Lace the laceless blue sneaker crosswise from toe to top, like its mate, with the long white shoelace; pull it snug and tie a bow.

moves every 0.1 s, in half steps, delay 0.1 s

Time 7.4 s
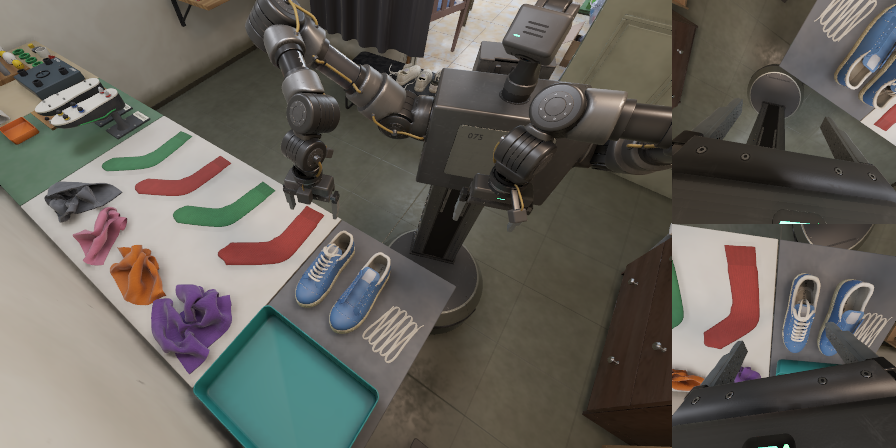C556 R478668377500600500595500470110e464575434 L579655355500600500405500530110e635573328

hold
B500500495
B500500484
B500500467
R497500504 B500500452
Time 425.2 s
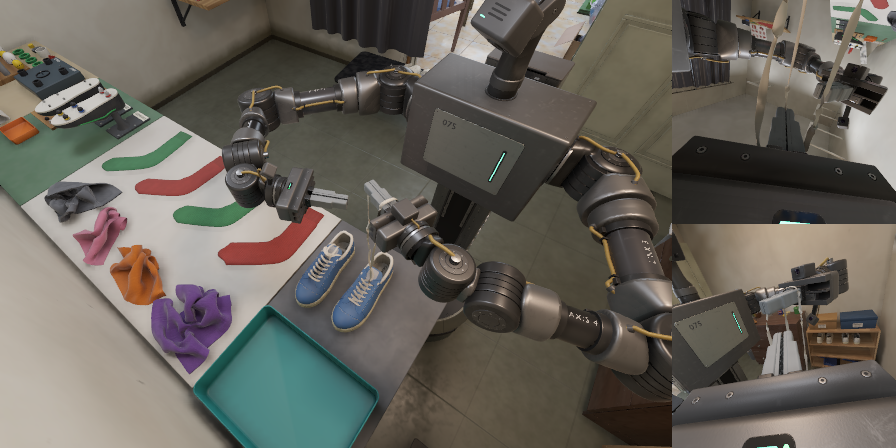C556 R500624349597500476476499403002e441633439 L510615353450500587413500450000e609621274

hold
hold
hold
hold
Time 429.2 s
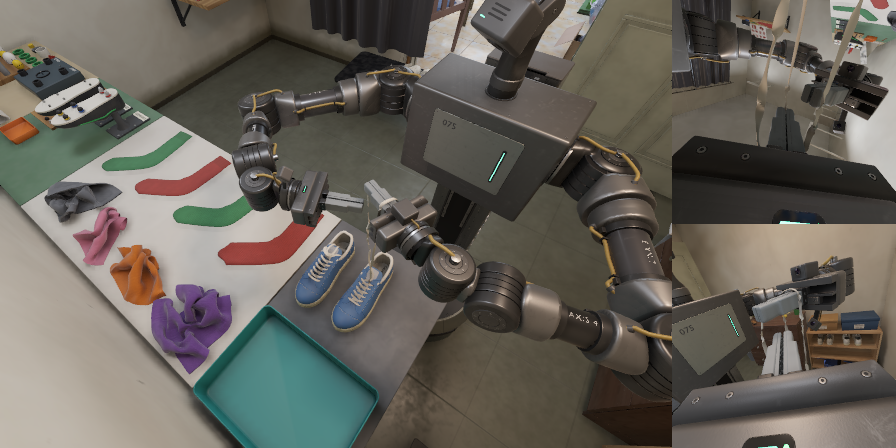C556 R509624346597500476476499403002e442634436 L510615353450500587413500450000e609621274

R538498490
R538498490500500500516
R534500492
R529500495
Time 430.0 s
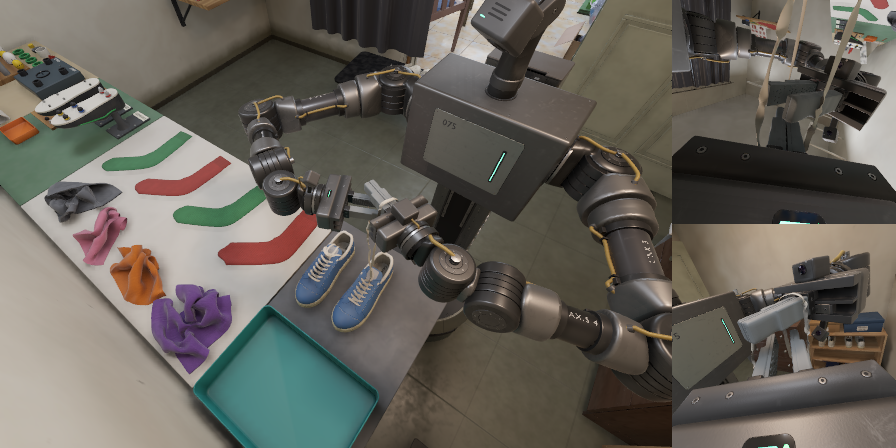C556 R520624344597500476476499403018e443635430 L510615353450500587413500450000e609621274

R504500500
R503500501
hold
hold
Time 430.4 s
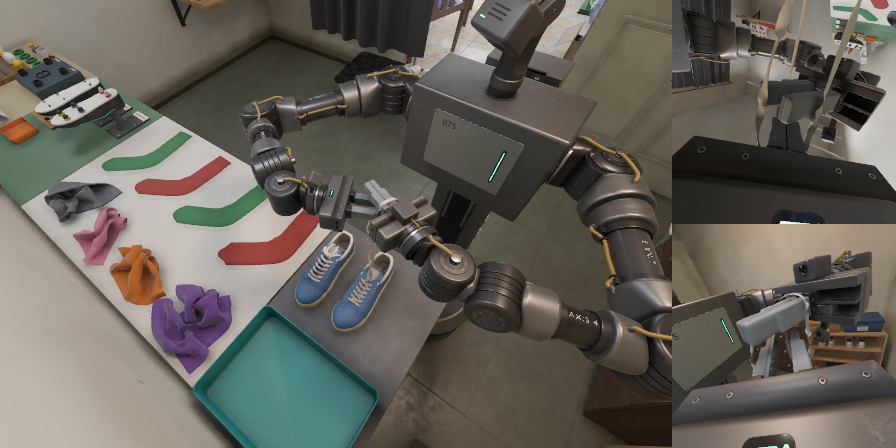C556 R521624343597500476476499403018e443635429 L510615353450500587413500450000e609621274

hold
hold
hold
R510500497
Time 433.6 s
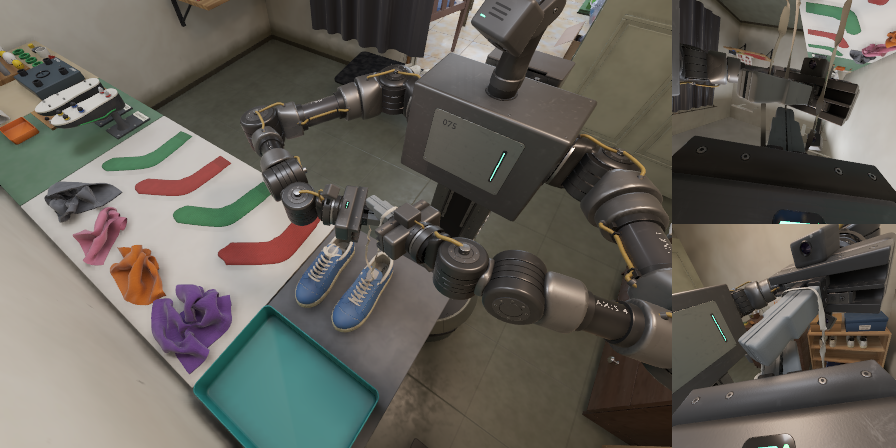C556 R529632341597500476476500403001e444638425 L511624348444526579419501442000e613612274

R500532500 L513542467456482462500
R500522500 L515530468457482459500
R500516500 L517526467457482459500e486390552
R499512503 L519520466459482458500
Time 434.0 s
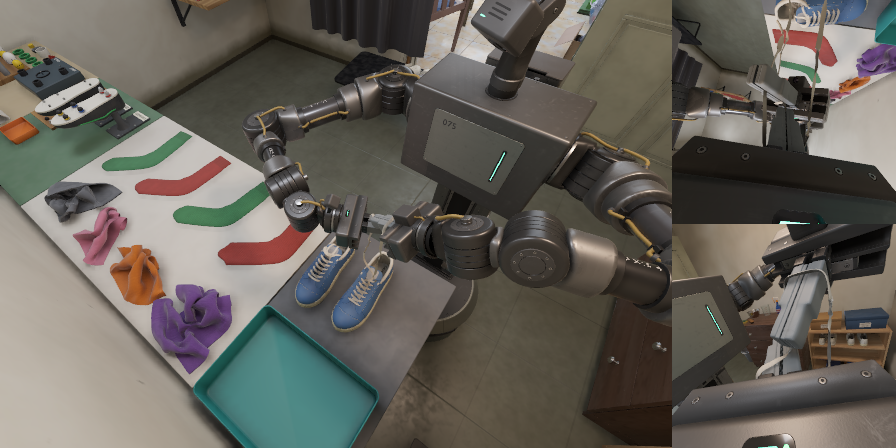C556 R529638341597500476476500403001e445641425 L514631342447560559427503432000e614594279

R499512503 L521520465459482458500
R493510504502504504500 L521516467460482460500
R486510503504508507500 L520514468463484462500
R474506506504512513500 L518510473468486467500
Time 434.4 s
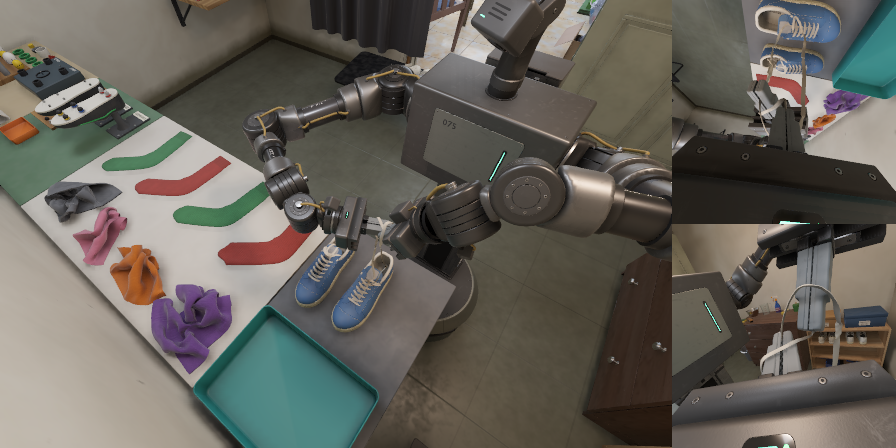C556 R528640341597501475475500403001e445642426 L518635335461586534437502423000e609575291

R464506509506516517500 L516508479476490474500
R453502514509520522500 L516508483484492486500
R445502519511524526500 L521510485493494495500
R436500525511526526500 L531516482500494504500
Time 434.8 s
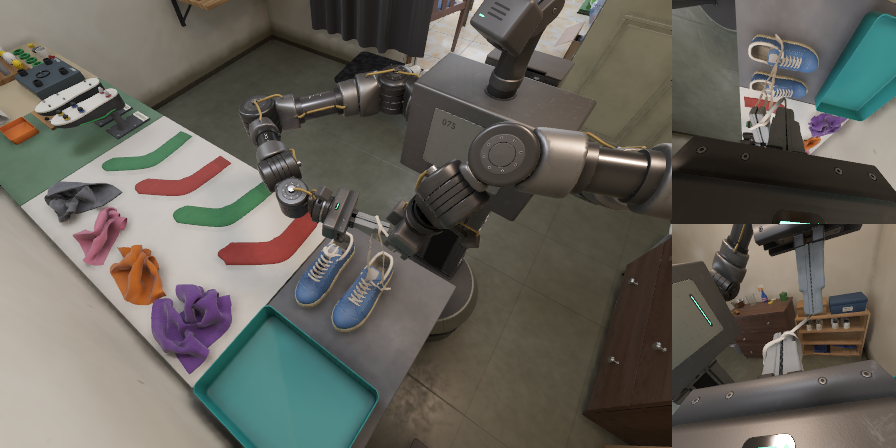C556 R520642344592514464464501407001e442636434 L521637331473594519443500418000e603566301

R429502533513526525500 L541522479504494509500
R424502545513526522500 L551530472509494513500
R415502554514526520500e502458597 L560534468511492517500e590542439
R411504560515526517500e508464597 L565536465512490519500
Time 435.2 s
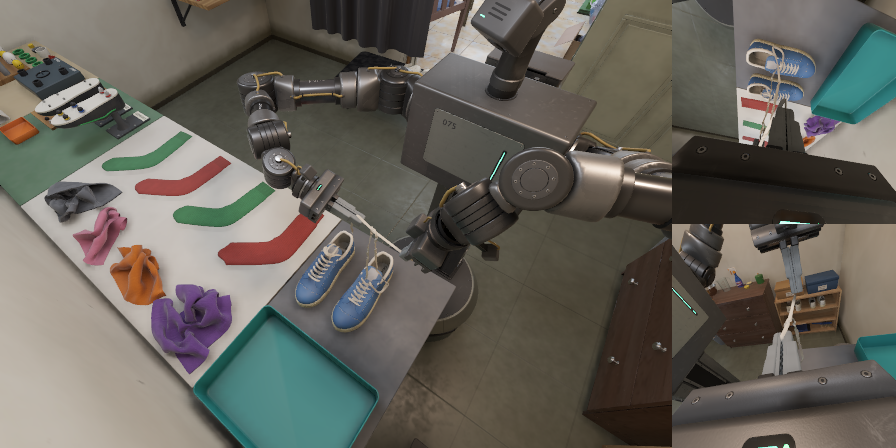C556 R506642351581532451448501415001e441627449 L529642326466592521446499416000e612570294

R411504564515526517500e513468597 L568536466512490519500
R410504565513526518500 L569540463511492517500
R410506565513526518500 L568542462513496516500
R411510563514524515500 L569548459513500516500
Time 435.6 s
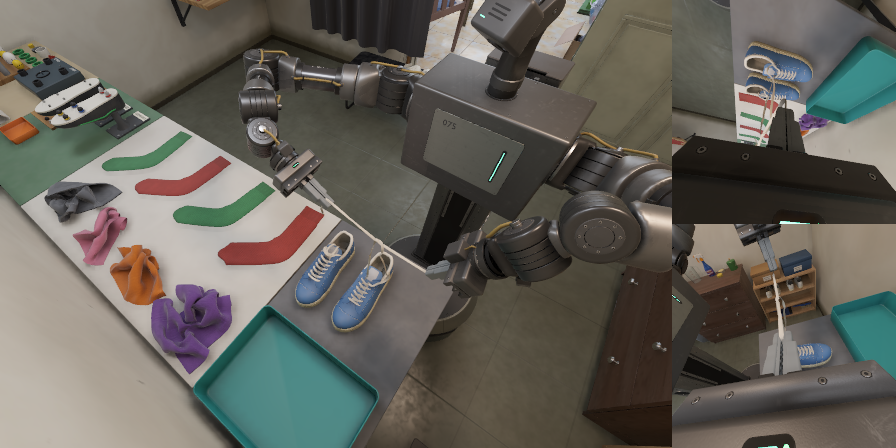C556 R488643363567545441433501426001e443621468 L543649320454585525452499412000e632580283

R412516562514522515500 L569552454510506515500
R414524561514516515500 L572558451509510513500
R419532561513510513500 L571558449509514513500e602580494
R422546559513502512500 L569562450509514513500e597576503
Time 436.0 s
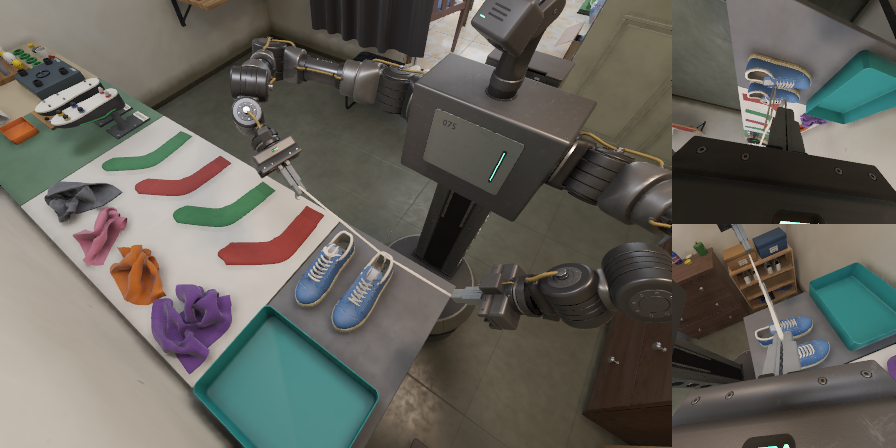C556 R471646375553557437423500436001e446620481 L556659311446578533448500415000e653597278

R423556556513498512500 L564562450509514513500e583568510
R421562557513496512500 L560568454508510512500
R421560557512494510500 L553564458507508510500
R428560556509494509500 L546566466506504508500
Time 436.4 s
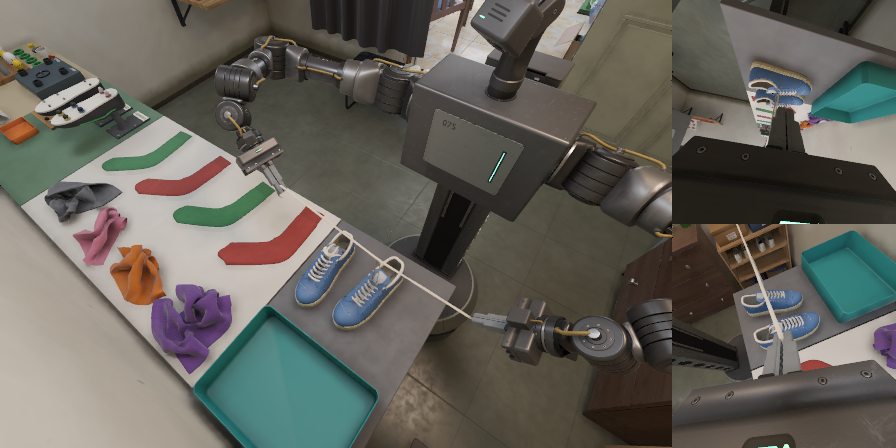C556 R457657386550565442424500435001e448621485 L567672303442569542441499419000e670611279

R430564553508494507500 L538566470506502508500
R438564546507496505500 L534568474505500506500
R446564540504498504500 L530566474505500506500
R456564533e502506499 L530564474505500506500
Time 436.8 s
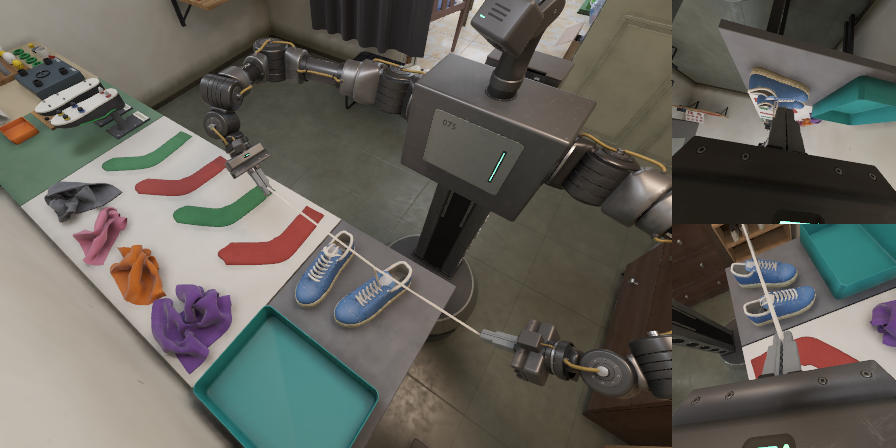C556 R445670395549570448427500432001e447622484 L574685298438563547440499420000e677621281

R462566528 L527558478505500506500
R469566522 L524552481505500506500
R469568522 L521542483504500504500
R469566522 L517532485
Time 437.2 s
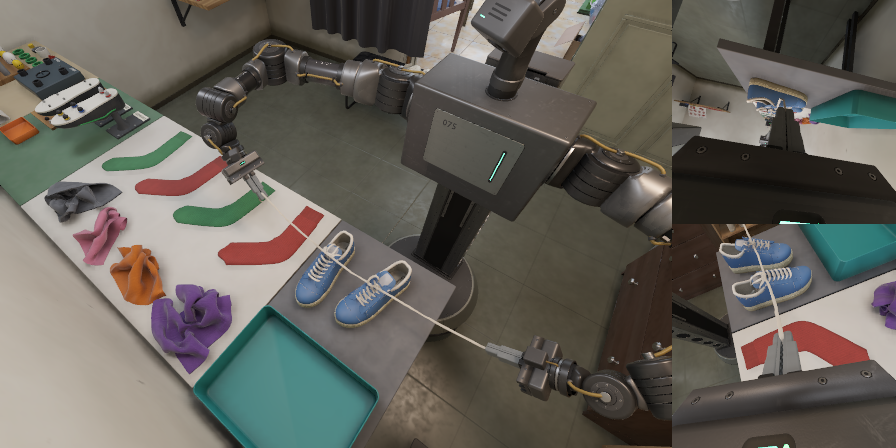C556 R438682400548570448427500432001e447624484 L579696293435558549439500420000e680626282

R470562521 L514520488501500502500
R472554521 L512512492
R476548519 L508506494
R478536518
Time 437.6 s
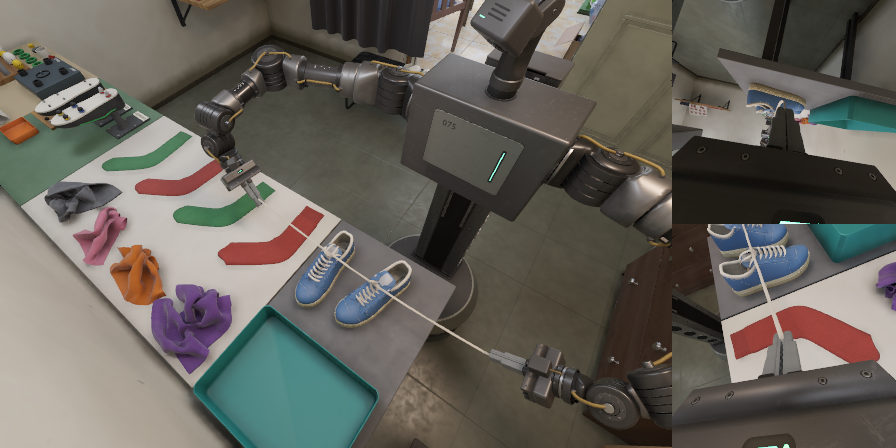C556 R432694404548570448427500432001e446627482 L582699291435557549439499420000e681628282

R481530516
R484522513
R485518510
R488510508
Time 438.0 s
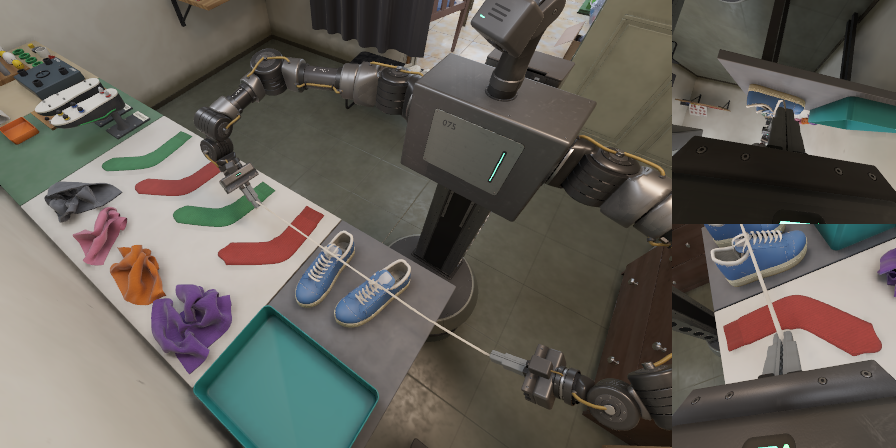C556 R428700407548570448427500432001e445629480 L582700291435557549439499420000e681628282

R492508506
hold
hold
hold
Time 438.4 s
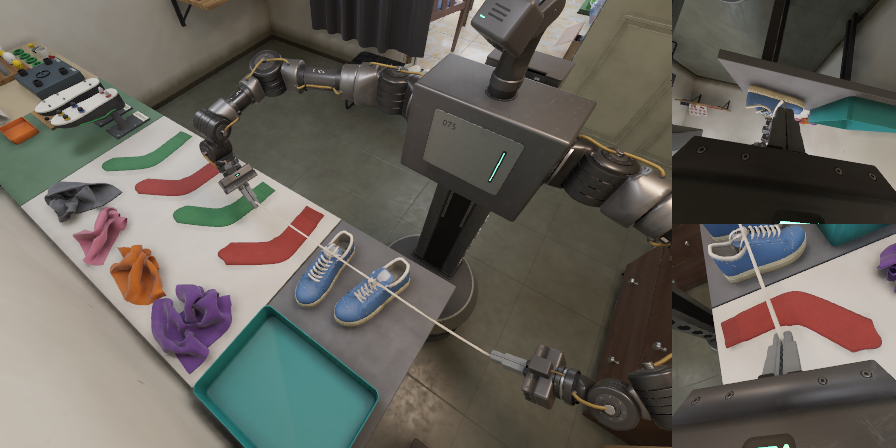C556 R427701408548570448427500432001e445629478 L582700291435557549439499420000e681628282

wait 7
R490498507
R482498513
R484498513
hold
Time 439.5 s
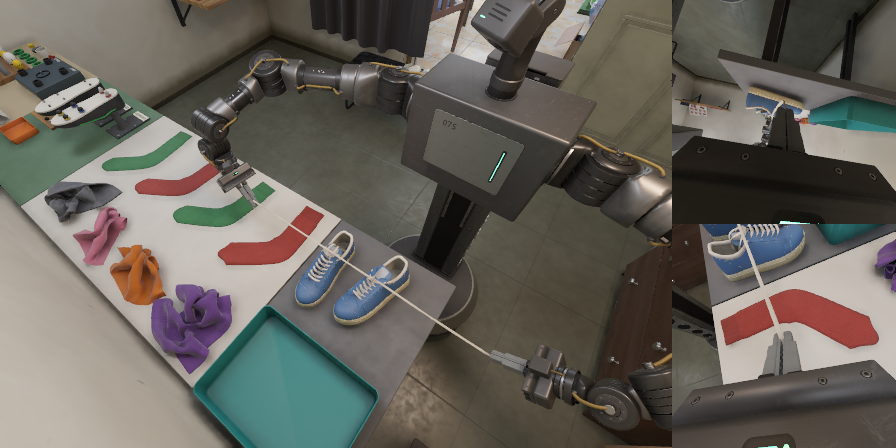C556 R425701409548570448427499432001e445629478 L582700291435557549439499420000e681628282

hold
hold
hold
hold
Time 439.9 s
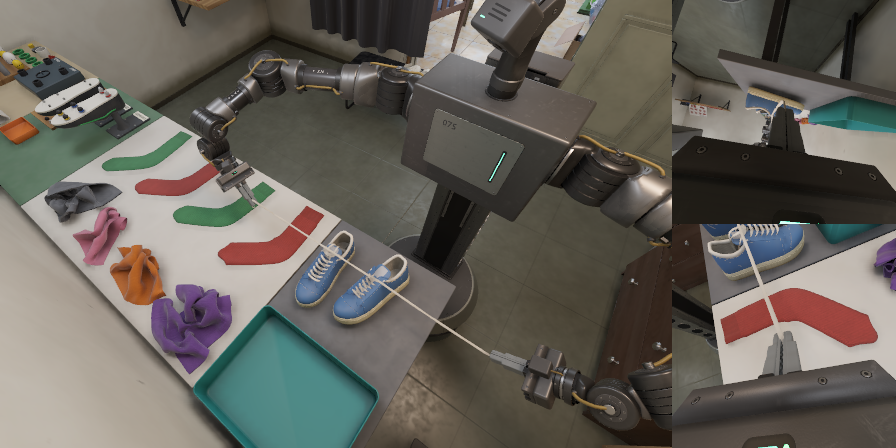C556 R425701410548570448427500432001e445629477 L582700291435557549439499420000e681628282

hold
hold
hold
hold
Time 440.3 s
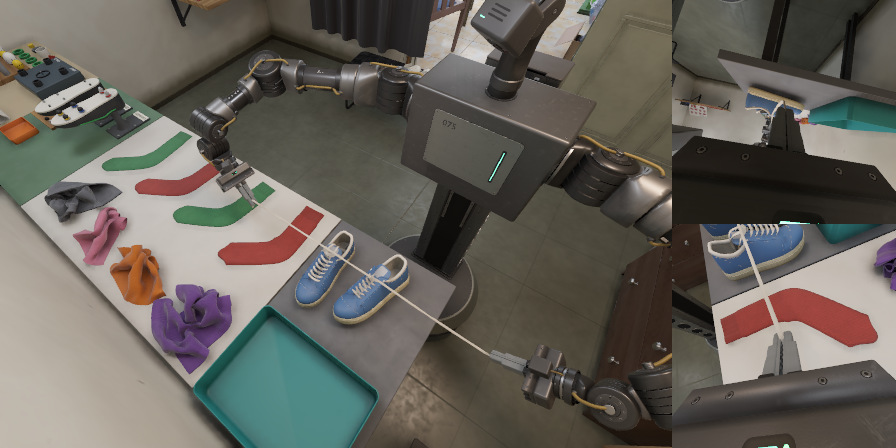C556 R425701410548570448427500432001e445629477 L582700291435557549439499420000e681628282

R506500495 L510500493
R514500488 L518500487
R520500486 L525498483
R519500488 L525498483
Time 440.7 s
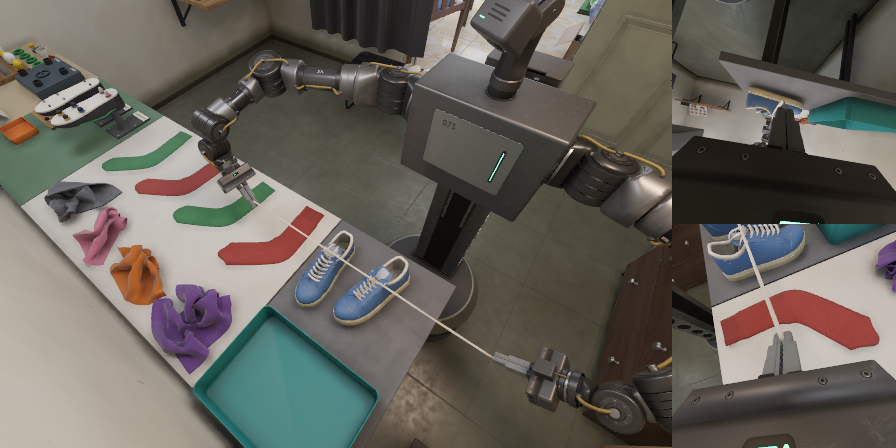C556 R426701408548571448427500432001e445629478 L584700289435557549439499420000e682628283

R513500494 L517498489
hold
R499500498
hold
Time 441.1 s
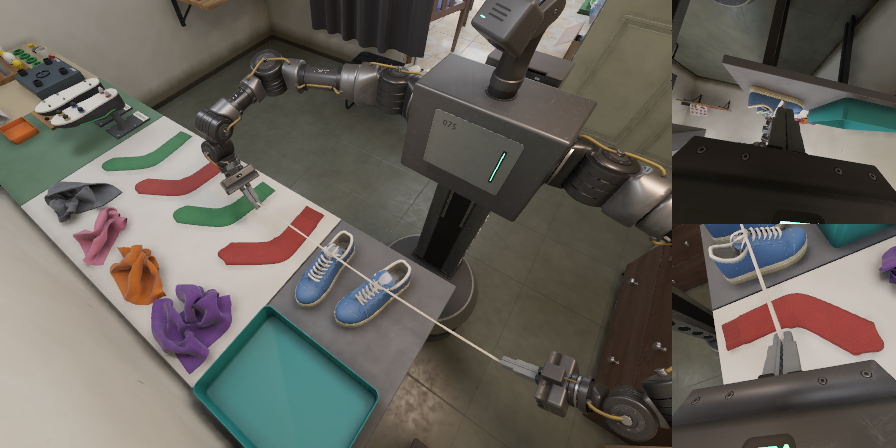C556 R429701407548571448427500432001e445629479 L587699287435557549439499420000e684628284

hold
L500500500
hold
hold
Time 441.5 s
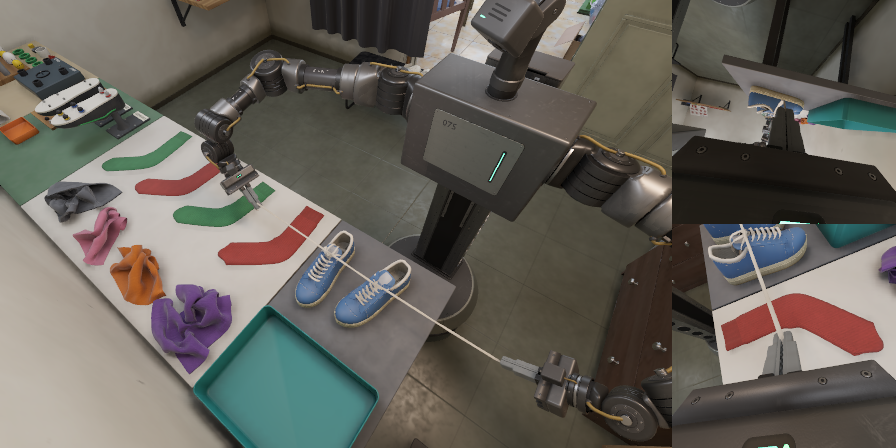C556 R429701407548570448427500432001e445630479 L587699287435557549439499420000e684628284

hold
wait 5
R492500506 L502500499
R486498512
L501500497
